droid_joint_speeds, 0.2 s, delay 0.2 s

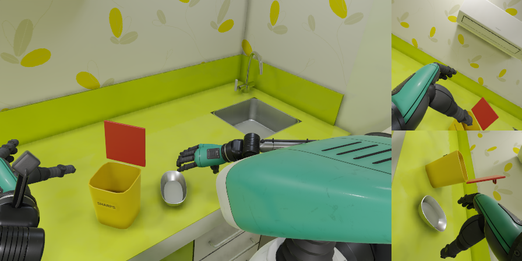R joints 87 76 -97 115 66 -25 -17, 529 -238 145, 56 -11 -82, 47 86 20, 96, tips 15 -15 121, 21 108 123, 4 110 124, -13 110 120, -28 107 101. L joints 22 51 21 143 55 -73 94, 422 230 458, 61 -73 -31, -79 -58 -21, 96, tips 15 12 123, 21 -106 124, 4 -106 125, -13 -107 122, -28 -104 102. Torso joints 391. Camera -122 311 826, 66 -54 -53, -61 -79 4

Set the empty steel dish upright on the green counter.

[0.00, 0.02, 0.01, 0.03, -0.02, 0.00, 0.00, 0.00, 0.000, 0.000, 0.000, 0.000, 0.000, 0.000, 0.000, 0.000, 0.000, 0.000, 0.000, 0.000, -0.001, 0.003, -0.007, 0.00, 0.00, 0.00, 0.00, 0.00, 0.00, 0.00, 0.00, 0.000, 0.000, 0.000, 0.000, 0.000, 0.000, 0.000, 0.000, 0.000, 0.000, 0.000, 0.000, 0.000, 0.000, 0.000, 0.000]
